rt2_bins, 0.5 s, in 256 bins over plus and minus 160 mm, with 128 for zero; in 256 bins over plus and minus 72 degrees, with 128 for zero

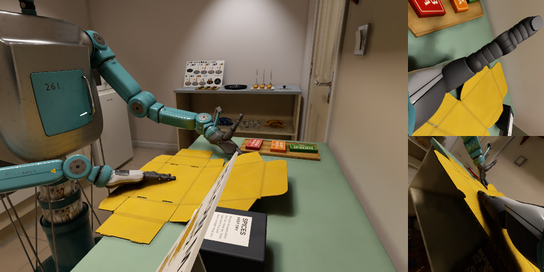R 411 -45 740, 29 20 -93, 77 53 35, 32, tips 55 104 74, 26 146 94, 5 156 98. L 665 118 855, 35 -93 8, -68 -19 71, 84, tips 122 -3 32, 21 -101 126, 4 -104 125. Base. Camera 788 -605 1162, -28 90 -32, 96 29 -3

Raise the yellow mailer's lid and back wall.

0 128 128 128 128 128 128 208 128 128 128 128 126 129 128 128 126 124 114 127 128 128 128 43 128 128 128 128 128 128 128 128 128 128 128 128
